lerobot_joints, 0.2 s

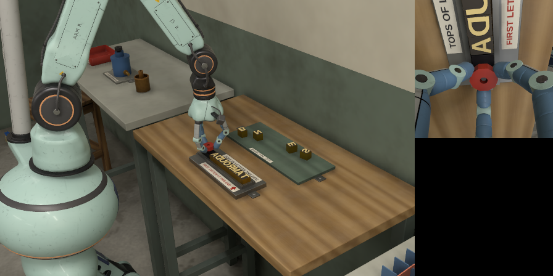R joints 19 14 129 5 30 -168, 327 -115 53, -1 0 -100, -82 58 1, 26, tips 0 -21 147, 18 10 147, -19 11 147. Torso joints 269. Base. Camera -289 -1203 756, 43 76 -48, 85 -53 -8
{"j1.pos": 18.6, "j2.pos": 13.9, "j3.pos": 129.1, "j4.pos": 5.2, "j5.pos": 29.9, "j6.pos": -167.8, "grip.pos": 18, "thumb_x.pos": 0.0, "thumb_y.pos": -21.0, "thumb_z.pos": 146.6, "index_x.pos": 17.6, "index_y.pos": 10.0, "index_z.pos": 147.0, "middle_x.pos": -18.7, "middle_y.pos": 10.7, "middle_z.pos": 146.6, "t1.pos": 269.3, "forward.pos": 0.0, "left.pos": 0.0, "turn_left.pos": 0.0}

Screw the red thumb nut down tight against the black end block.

{"j1.pos": 18.6, "j2.pos": 13.8, "j3.pos": 129.2, "j4.pos": 5.4, "j5.pos": 29.8, "j6.pos": -163.4, "grip.pos": 13, "thumb_x.pos": 0.0, "thumb_y.pos": 12.0, "thumb_z.pos": 124.6, "index_x.pos": -21.4, "index_y.pos": -12.0, "index_z.pos": 112.0, "middle_x.pos": 19.3, "middle_y.pos": -11.3, "middle_z.pos": 113.6, "t1.pos": 269.3, "forward.pos": 0.0, "left.pos": 0.0, "turn_left.pos": 0.0}
